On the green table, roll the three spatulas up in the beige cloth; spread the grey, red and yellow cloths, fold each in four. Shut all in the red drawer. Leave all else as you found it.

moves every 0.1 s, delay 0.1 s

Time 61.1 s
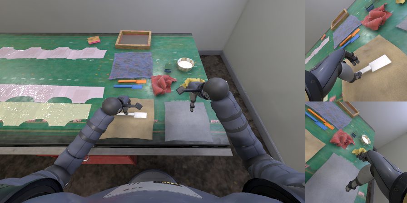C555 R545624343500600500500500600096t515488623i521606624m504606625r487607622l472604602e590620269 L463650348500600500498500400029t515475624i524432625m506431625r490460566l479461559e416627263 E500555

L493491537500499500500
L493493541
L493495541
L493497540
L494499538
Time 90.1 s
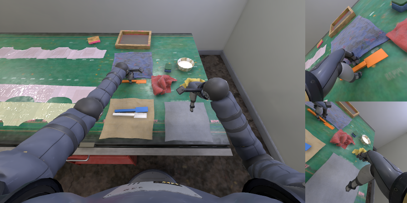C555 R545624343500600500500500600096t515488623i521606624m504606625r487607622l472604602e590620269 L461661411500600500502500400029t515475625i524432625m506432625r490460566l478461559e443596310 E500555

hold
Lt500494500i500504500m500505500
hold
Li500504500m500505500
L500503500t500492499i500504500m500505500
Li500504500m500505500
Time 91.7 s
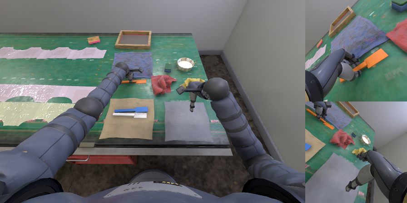C555 R545624343500600500500500600096t515488623i521606624m504606625r487607622l472604602e590620269 L461661411500600500502500400014t515470625i523441625m506442626r490460562l479461556e443596310 E500555

Lr500500497l500500498
hold
Lr500499497l500499498
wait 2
L500494499t500486496r499499498l500499499
L500488497
L501486494
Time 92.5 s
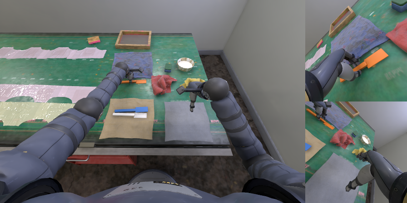C555 R545624343500600500500500600096t515488623i521606624m504606625r487607622l472604602e590620269 L461660410500600500502500400014t515470625i523441625m507442626r490459557l479460552e442597310 E500555

L501488491r500498499l500499499
L501491486
L501493481
L501495476
L501496473
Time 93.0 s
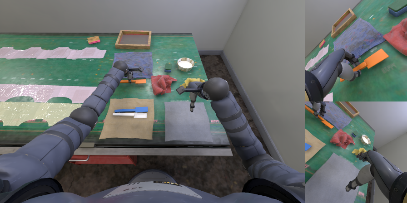C555 R545624343500600500500500600096t515488623i521606624m504606625r487607622l472604602e590620269 L462654404499600500502500400014t514470624i523441625m507442626r490457556l478458551e436605304 E500555

L502496471
L501496469e481515480
L502497469e480513480
L502499469
L502499470499501500500
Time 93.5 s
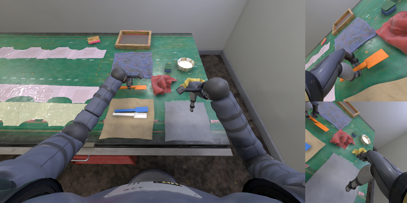C555 R545624343500600500500500600096t515488623i521606624m504606625r487607622l472604602e590620269 L463652388499600501502501400014t514470624i523441625m507442626r490457556l478458551e426614292 E500555

L501500472
L502500473
L502500472
L502500472
L502501472500501500500
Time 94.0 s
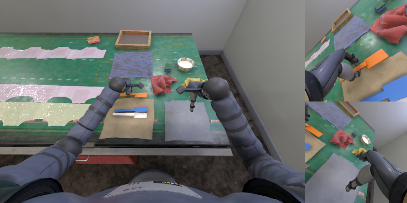C555 R545624343500600500500500600096t515488623i521606624m504606625r487607622l472604602e590620269 L464652372499600500501500400014t514470624i523441625m507442626r490457556l478458551e421621281 E500555

L502500473
L502500473
L502501474
L501501475
L501501477
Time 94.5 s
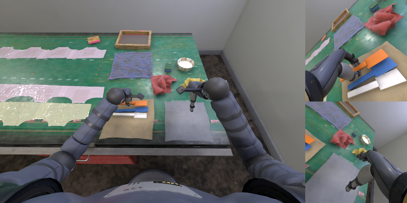C555 R545624343500600500500500600096t515488623i521606624m504606625r487607622l472604602e590620269 L465652356499600500501500400014t514470624i523441625m507441626r490457556l478458551e417625270 E500555

L501502479
L500507484
L500510490
L500507495
hold
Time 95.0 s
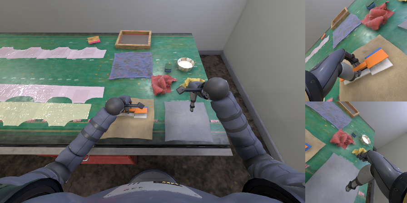C555 R545624343500600500500500600096t515488623i521606624m504606625r487607622l472604602e590620269 L465655346499600500501500400014t514470624i523441625m507441626r490457556l478458551e414627261 E500555

hold
hold
L500500500
L500502500
L500503500
L500503500
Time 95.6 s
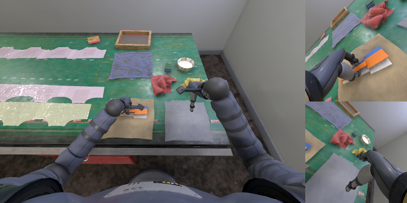C555 R545624343500600500500500600096t515488623i521606624m504606625r487607622l472604602e590620269 L465656346499600500501500400014t514470624i523441625m507441626r490457556l478458551e414627261 E500555

L500503500
L501503500e498498501
L501502500
hold
hold
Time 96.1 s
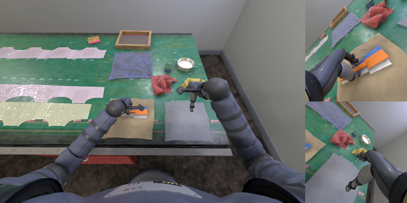C555 R545624343500600500500500600096t515488623i521606624m504606625r487607622l472604602e590620269 L465658346500600500501500400014t514470624i523441625m507441626r490457556l478458551e414626261 E500555

L500501500t500494499i500503500m500504499
L500500500t500501500i500501500m500501500
Lt500502500i500499500m500499500
Lt500502500i500497500m500497500
Lt500503500i500495500m500495500
Lt500507500i500491500m500489500r500501502l500501501
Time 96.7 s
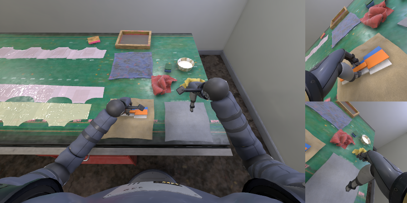C555 R545624343500600500500500600096t515488623i521606624m504606625r487607622l472604602e590620269 L465657346500600500501500400018t514472625i524440626m507440626r490457556l478458551e414626261 E500555

Lt501517500i500484500m500483500r500504504l501503503
Lt502525499i500479500m500480500r500501505l500501504
Lt501515499m500482499r500501503l500501503
Lt500504499m500491499r500499504l500499504
Lm500498500r500500504l501501504
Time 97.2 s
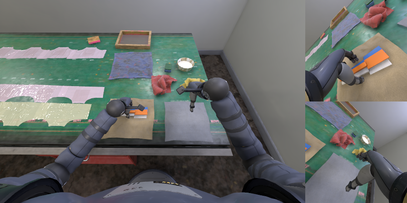C555 R545624343500600500500500600096t515488623i521606624m504606625r487607622l472604602e590620269 L465658346499600500501500400063t515494624i524417626m507417626r490459560l478460555e414626261 E500555

L500499500l501501504
Lr500500502
hold
Lr500501501
Lr500501501
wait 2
L500501499
L501502499
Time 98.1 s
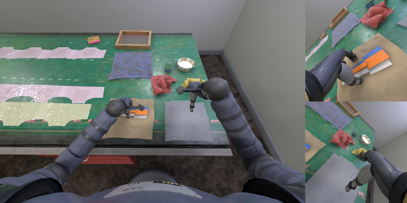C555 R545624343500600500500500600096t515488623i521606624m504606625r487607622l472604602e590620269 L465657346499600500501500400063t515492624i524415626m507415626r490460566l479461559e414626261 E500555

L502503499
L502504500
L502504500
L503503499
L502502499
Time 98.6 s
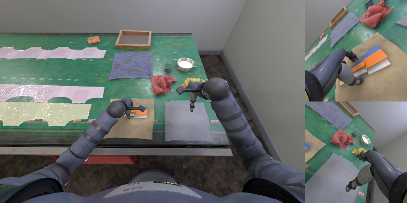C555 R545624343500600500500500600096t515488623i521606624m504606625r487607622l472604602e590620269 L466659346499600500501500400063t515492624i524415626m507415626r490460566l479461559e415627261 E500555

hold
hold
L500502500t500494501i500504500m500504500
L500504500t500487501i500512500m500512500
Lt500487501m500512500
Lt500489500i500512500m500512500
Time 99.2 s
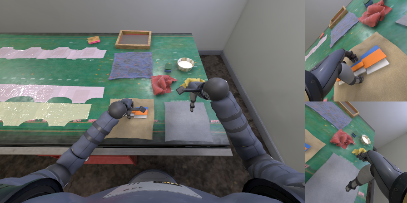C555 R545624343500600500500500600096t515488623i521606624m504606625r487607622l472604602e590620269 L466660346499600500501500400052t515487625i524420626m507419626r490460566l479461559e415627260 E500555

Lt500504500i500506500m500506500
Lt501497499i500501499m499501499
Lt501490498i499501499m499501498r500500497l500499498
Ll501500497
Lt501489498i500504499m500504499r500500497l501500497
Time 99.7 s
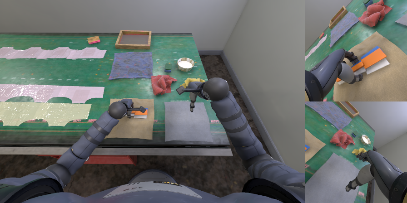C555 R545624343500600500500500600096t515488623i521606624m504606625r487607622l472604602e590620269 L466661346499600500501500400040t515482625i524427625m506427625r490460565l479461559e415627260 E500555

Lt501491498i500505499m500505499r500500497l501499497
Lt500492499i500506499r500500497l501500498
Lm500505499r500500497l500500498
Lr500500497l500500498
Li499504500l500500498
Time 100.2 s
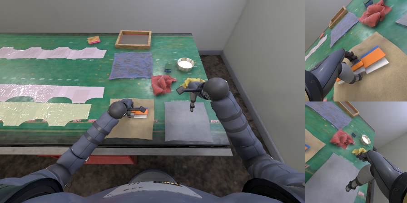C555 R545624343500600500500500600096t515488623i521606624m504606625r487607622l472604602e590620269 L466660346500600500501500400039t515481624i524427625m506427625r490460560l479461555e415627260 E500555

Lr500499498l500499498
hold
Lr499499499l500499499
Li500504499r499499499l500499499
hold
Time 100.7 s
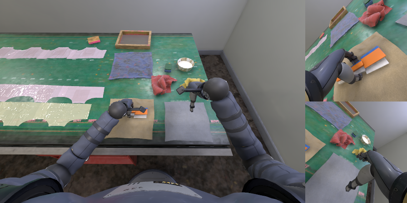C555 R545624343500600500500500600096t515488623i521606624m504606625r487607622l472604602e590620269 L466660346499600500501500400039t514481624i523427625m506427625r490459557l478459552e415627260 E500555

Lr500499499l500499499
Lr500499499
Lr500498499
Lt501492499m500504500
Lt500496500i500502500m500502500r500500501
Lt500501500i500499500m500499500r500501500
Lt500502500i500498500m500498500r500501500
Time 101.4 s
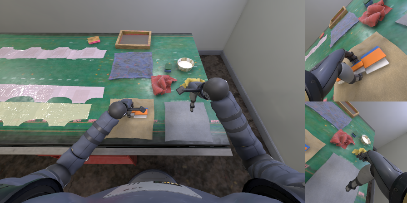C555 R545624343500600500500500600096t515488623i521606624m504606625r487607622l472604602e590620269 L466660346499600500501500400039t514481624i524427625m506427626r490457556l478458551e415627260 E500555

Lt500503500i500497500m500497500
Lt500503500i500496500m500496500
Lt500505500i500494500m500493500r500502502l500501501
Li500495500r500502506l501502505
Lt501503500r500501506l500501504
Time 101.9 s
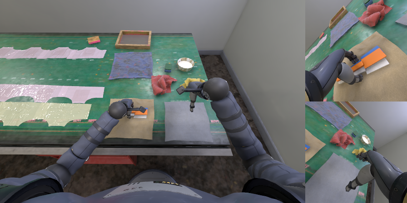C555 R545624343500600500500500600096t515488623i521606624m504606625r487607622l472604602e590620269 L466661346499600500501500400049t514486625i524422625m506422626r490458556l478458551e415627260 E500555

Lt501501500r500500504l501502504
Li500499500r500500502l501502503
Lr500500502l501501503
Lr500500502
Lr500500502
Lr500500502l500500501
Ll500500501
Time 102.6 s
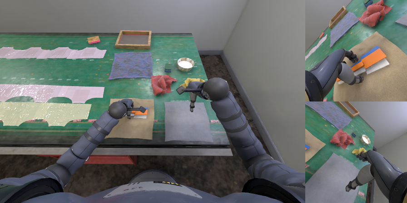C555 R545624343500600500500500600096t515488623i521606624m504606625r487607622l472604602e590620269 L466661346499600500501500400055t515488625i524418625m506418626r490460565l479461559e415627260 E500555

Ll500500501
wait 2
L500494500
L499488500
L499482501
L499479502500501500500
L496478504500505500500
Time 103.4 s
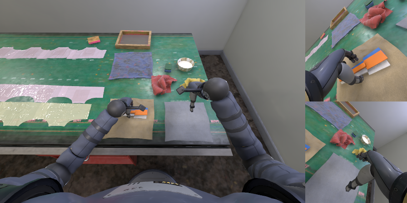C555 R545624343500600500500500600096t515488623i521606624m504606625r487607622l472604602e590620269 L466656346499600500501500400055t515488625i524418625m506418626r490460566l479461559e415627262 E500555

L493480505500508500500
L492483506500509500500
L493488505500509500500
L495494503
hold
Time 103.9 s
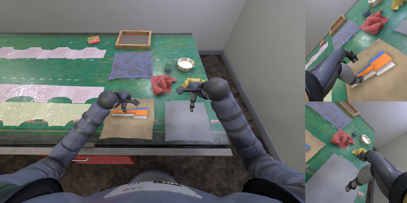C555 R545624343500600500500500600096t515488623i521606624m504606625r487607622l472604602e590620269 L463646349499600500487500401055t515488625i524418625m506418626r490460566l479461559e410623266 E500555

L500500500
hold
L500500500500501500500
Lt500502500i499496501m500505498
Lt500510501i497488501m499519489
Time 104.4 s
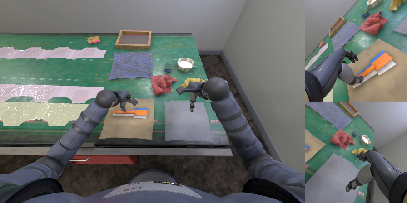C555 R545624343500600500500500600096t515488623i521606624m504606625r487607622l472604602e590620269 L463646349499600501485500401055t515488625i524418625m506418626r490460566l479461559e409622267 E500555

Lt500518500i495481500m499532471
Lt500520498i494483498m500531458
Lt500514498i494489497m501516465
Lm501505480
Lm500501492
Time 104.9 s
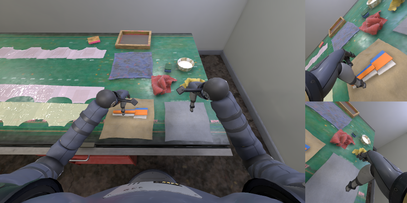C555 R545624343500600500500500600096t515488623i521606624m504606625r487607622l472604602e590620269 L463646349499600501485500401069t515510624i517397625m506456583r490460566l479461559e409622267 E500555

Lm500501496
hold
Ri499500500m500493500r500499500
Ri497500500m500467494r500480501l501492504
Ri495500500m501445473r501448487l503463506
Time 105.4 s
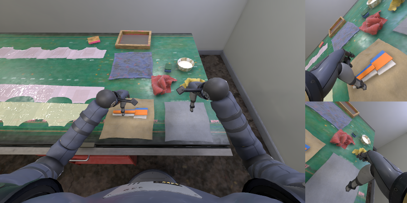C555 R545624343500600500500500600096t515488623i521606624m504605625r487606622l472604602e590620269 L463646349499600501485500401071t515512623i515396624m506457574r490460566l479461559e409622267 E500555

Ri495500500m502450457r502438457l507439486
Rm502473461r502459447l506447460
Rl504474456
Rm500497492r501499488l500497474
Rm500500495r500500498l500500492
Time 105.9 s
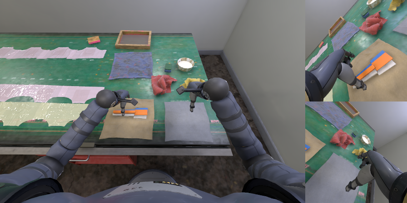C555 R545624343500600500500500600072t515488623i515605624m506544580r490540571l479538571e590620269 L463646349499600501485500401071t515512623i515396624m506457574r490460566l479461559e409622267 E500555

R499500500t500504501i500491502m500500496r500500497l501501495 Lt500491501i500504501
R494500502500496500500t500512502i500483502 L497499502500502500500t500483501i500512501
R488500505500492500500t500512501i500484501 L494499504500506500500t500484501i500512501
R482501507500489500500t500512500i500489500l500500499 L491499506500509500500t500486500i500509499
R478502509500486500500t500510500i500489500 L489498507500511499500t500486500i500509499
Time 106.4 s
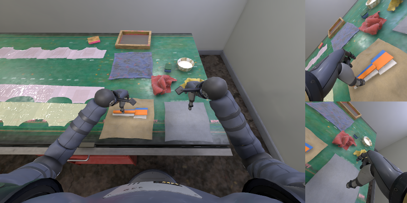C555 R542624344500600500494500600054t515498625i515590626m506543574r490540567l479539560e589620271 L461645350499600500481500402051t515497624i515407626m506457574r490460566l479461559e407621267 E500555

R476503509500485500500t500511500i500488500 L488498508500512499500t500486500i500511500
R477503509500485500500t500512500i500489500 L489499508500513500500t500488500i500513500
R478504509500484500500t500510500i500488500 L490499507500513500500t500490500i500512500
R479505509500484501500t500510500i500494500 L490499507500513500500t500492500i500512500
R480506509500485501500t500509500i500494500 L490499507500513500500t500501500i500503500
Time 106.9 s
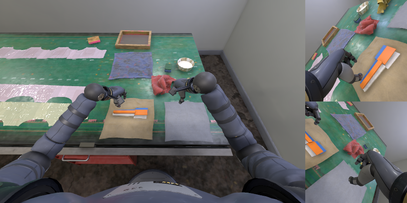C555 R530626349501600499466501594029t515515625i515573626m506543574r490540566l479539560e586619277 L455645354500600501459500409024t515479624i515424625m506457574r490460566l479461559e399616269 E500555

R480506509501485500500t500510500 L490499507500513500500t501495499i501507499m500500498r500500498l500499498
R480507509501485500500t500506499i501489498m500500499r500500499l500500499 L490500507500513500500t500501500i500502500m500499500r500500501l500500501
R482507509500485501500t500502500i500498500m500501500l501500500 L491499507500514500500t500497499i500505499r500500499l501500500
R482508508500484501500t500501500l501500500 L491499507500514500500t500499500i499501500m500500501r500500501l500500501
R483508508500484500500m500500501 L491500507500513500500t500498500i500502500
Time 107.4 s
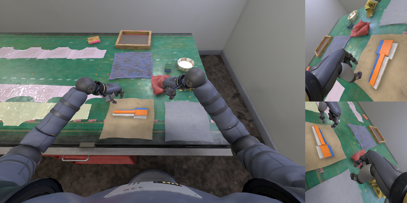C555 R517630354500600500438501578013t515526624i516564625m506544574r490540566l479539559e582616284 L450644358499600501435500424015t515474624i516433625m506456574r490460565l479461559e393609274 E500555

R484508508500485500500 L492500506500514500500t500495499i500505499m500500498r500500498l500500498
R484509508500485501500 L492500506500514500500t500501500i500501500m500500501r500500501l501500500
R485509508500485501500 L492500506500514500500t500497499i500504499m500500499r500500499l501500500
R486510508500485500500 L493500506500514500500t500502501i500499501m500500502r500500501l500500501
R486510508501485500500 L494501506500515500500t500496500i500503500m500500499r500500499l500500499
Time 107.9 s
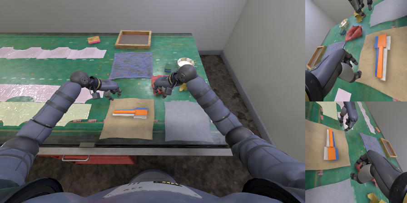C555 R508635359500600499417501556014t515526625i515566626m506543575r490540566l479539559e577613291 L445644362500600501417500444011t515472623i516436624m506457573r490460565l479461559e393605279 E500555

R487512508500485500500 L493503506500515500500t500494499i500505499m500500497r500500497l500500497
R488514508500484500500 L493505506500515500500t500502500i500498500m500500501r500500501l500500501
R488516507500484500500 L494508506500515500500t500504501
R488519507500485500500 L495511505500515500500i499495501m500500502r500500502l500500502
R489520507500485501500 L494513505500515500500m500500501
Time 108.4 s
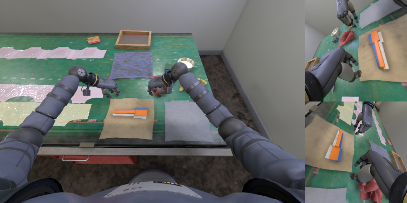C555 R502642363501600500405501532014t515526625i515566626m506543575r490540566l479539559e571610296 L442647365500600501405500468011t515471624i516435625m506457574r490460565l479461559e395603285 E500555

R490521507500485501500 L494515506500516500500
R491521507501485500500 L495515505500515500500
R493518506501487500500 L497512504500513500500
R495514504500491500500 L497509503500510501500
R497507501500495500500 L499505501500505501500
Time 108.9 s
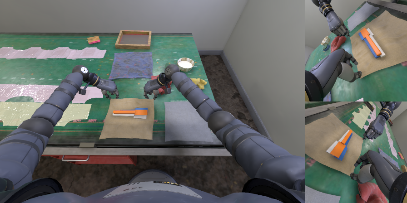C555 R497654367500600500400500505014t515526625i515566626m506543575r490540566l479539559e562606302 L439654368501600500400501496013t515473624i515433625m506457574r490460566l479461559e402601293 E500555

L500501500
hold
hold
R500502501 L500502500
R500505501 L500505501
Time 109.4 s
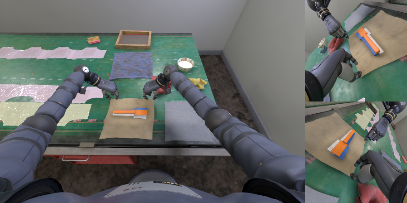C555 R496655367500600500400500500014t515526625i515566626m506543575r490540566l479539559e559605303 L439656368500600500400500500013t515473624i515433625m506457574r490460566l479461559e404600295 E500555

R499507501 L500507502
R499509501 L500508503
R499508501 L499507502
R499506501 L500505502
L500503501
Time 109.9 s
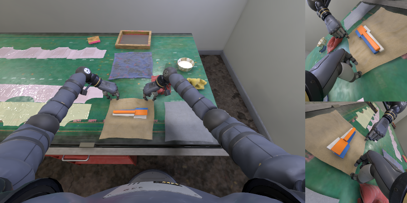C555 R495659368500600500400500500014t515526625i515566626m506543575r490540566l479539559e558605303 L438659369500600500400500500013t515473624i515433625m506457574r490460566l479461559e406600296 E500555

L500501500
hold
hold
R501501499
R501502500 L500501500
R500503500 L500502500
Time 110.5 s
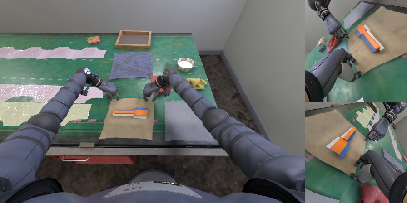C555 R495660368500600500400500500014t515526625i515566626m506543575r490540566l479539559e557605303 L438660370500600500400500500013t515473624i515433625m506457574r490460566l479461559e406600297 E500555

R499502500
R500502499 L500501500
R500503499 L500501500
L500501500
Rt500501500i500502500 L500501500
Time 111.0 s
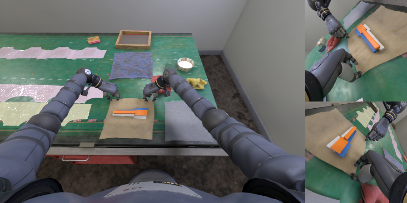C555 R495661368500600500400500500014t515526625i515566626m506543575r490540566l479539559e557605303 L438661370500600500400500500013t515473624i515433625m506457574r490460566l479461559e407601297 E500555

R500503500i499502500 L500502500
hold
Ri499502500
Rt500502500
hold
Rt500506499i500496500 Lt500495500i500505500
R499503500 L501502500
R498503500t500506500 L502502500t500495500i501505500
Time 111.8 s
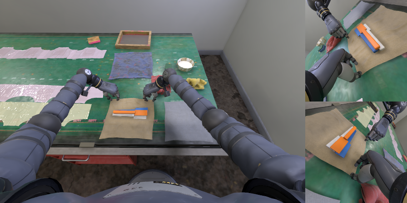C555 R495661368500600500400500500013t515527625i515566625m506543575r490540566l479539559e557605303 L438661370500600500400500500012t515473624i515434625m506457574r490460566l479461559e407601297 E500555

R498503500t500501500i501495500 Lt500495500i501506500
R498503500t500499500i501495500 L501503500i501506500
Ri501495500 L501503500t500495500i501507500
R498503500i500495500 L501503500t500495500i501507500
R498503500i500495500 Lt500495500i501508499
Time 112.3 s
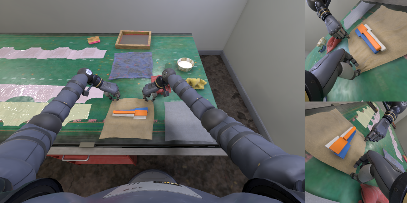C555 R494661368500600500400500500010t515527625i516560626m506543574r490540566l479539559e556605304 L439661370500600501400500500003t515466625i516440626m506457574r490460566l479461559e407601297 E500555

R498504500i501494500 L501504500t500494500i501509499
R498504500i501494500 L501504500t500494500i501505499
Ri501494499 L501503499t501493500
R499504500i501493498 L501503499t500493499
R498503500t500505499i500497499 Lt501493499i500503499
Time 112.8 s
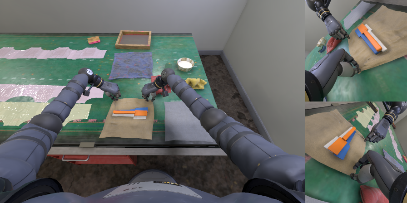C555 R493661368500600500400500500007t515525625i517552626m506543574r490540566l479539559e555605304 L440661370500600501400500500000t514460626i516446626m506457574r490460566l479461559e407601297 E500555

Rt501511498i501494498m500500499l500500499 Lt502492497i501508498m500500499
Rt502516496i502490496m500500497r500500497l500500497 Lt502487495i502513496m500500497r500500497l501500498
Rt502519495i502488495 Lt503481493i503518493
Rm500500497r500500497l501500497 Lm500500497r500500497l501500497
Rm500500497r500500497l501501498 L501503500m500500497r500500497
